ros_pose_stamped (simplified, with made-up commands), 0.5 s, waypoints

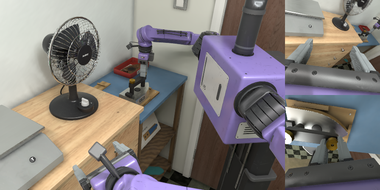R 285 -493 137, 0 0 -100, -35 -94 0, 27. L 511 301 321, 35 -87 -36, -87 -44 22, 94. Base. Camera 495 757 775, -14 -84 -52, -99 13 5
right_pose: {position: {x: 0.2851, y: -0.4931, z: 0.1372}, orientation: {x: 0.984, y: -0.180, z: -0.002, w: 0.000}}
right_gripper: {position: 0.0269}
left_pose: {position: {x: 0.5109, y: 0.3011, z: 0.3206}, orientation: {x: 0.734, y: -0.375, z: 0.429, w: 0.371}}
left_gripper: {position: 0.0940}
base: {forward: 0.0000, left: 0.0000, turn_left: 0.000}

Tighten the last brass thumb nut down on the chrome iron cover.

right_pose: {position: {x: 0.2853, y: -0.4930, z: 0.1370}, orientation: {x: 0.674, y: -0.738, z: -0.002, w: -0.001}}
right_gripper: {position: 0.0004}
left_pose: {position: {x: 0.5111, y: 0.3008, z: 0.3206}, orientation: {x: 0.734, y: -0.375, z: 0.429, w: 0.371}}
